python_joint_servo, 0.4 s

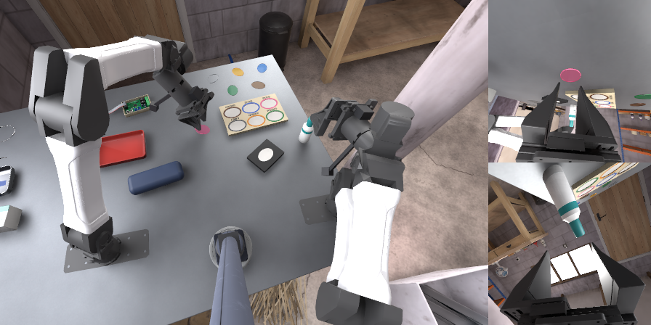R joints -28 -85 166 26 58 6, 266 -304 117, 96 8 -26, -1 97 26, 75. L joints 31 35 82 63 55 -90, 386 33 29, -29 -50 -82, 86 -51 0, 34. Camera -96 -12 627, 47 -9 -88, -19 -98 0
right.servo_j([-0.492, -1.484, 2.903, 0.458, 1.018, 0.104])
right.gripper.move(0.075)
left.servo_j([0.540, 0.604, 1.425, 1.108, 0.957, -1.564])
left.gripper.move(0.034)

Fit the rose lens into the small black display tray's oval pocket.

left.servo_j([0.550, 0.620, 1.409, 1.142, 0.961, -1.636])
left.gripper.move(0.058)
